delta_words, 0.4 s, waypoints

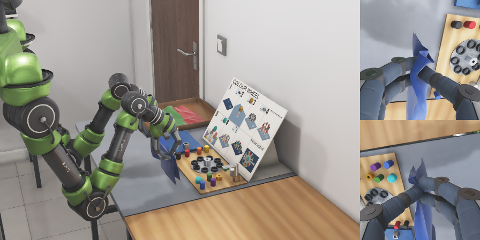R -54 801 1529, 17 98 7, -93 19 -30, 0, tips 0 -5 142, 12 7 144, -12 7 144. L -121 801 1704, 18 98 7, 90 -19 38, 0, tips 0 5 142, 12 -7 145, -12 -6 144. Base. Camera 972, -1 40 92, 100 2 0

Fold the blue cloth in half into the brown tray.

R left 1 away 2 tipaway 0t500511494i500491496m500491496 L left 1 away 2 tipaway 0t500484491i500514494m500514493 B500557500
